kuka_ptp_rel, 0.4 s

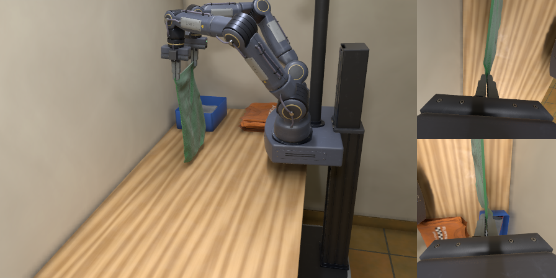R joints -4 32 30 70 -36 89 -56, 522 -118 413, 9 -1 -100, 100 -2 9, 3. L joints -1 32 31 68 -35 90 -61, 528 137 420, 9 -1 -100, -100 2 -9, 3. Torso joints 575. Base. Camera 47 1543 809, 23 -88 -41, -97 -23 -5

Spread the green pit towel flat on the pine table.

R: PTP_REL {A1 -2.00, A2 4.62, A3 -2.23, A4 -6.42, A5 -5.67, A6 -6.32, A7 0.28}
R: GRIP(5.2)
L: PTP_REL {A1 -1.24, A2 5.49, A3 -1.50, A4 -8.87, A5 -5.27, A6 -5.83, A7 -4.90}
L: GRIP(4.1)
